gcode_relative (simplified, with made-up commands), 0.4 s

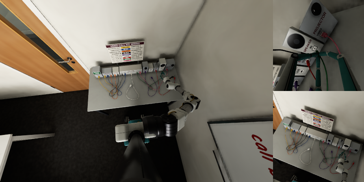R 696 -468 50, 90 0 -44, -44 1 -90, 6, tips 0 -9 199, 9 4 199, -8 3 199. Base. Camera 32 -19 1202, 36 -4 -93, -13 -99 -1

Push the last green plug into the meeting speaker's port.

G91 G1 X0.9 Y0.1 Z-0.5 A0.0 B0.0 C0.0 S3.0
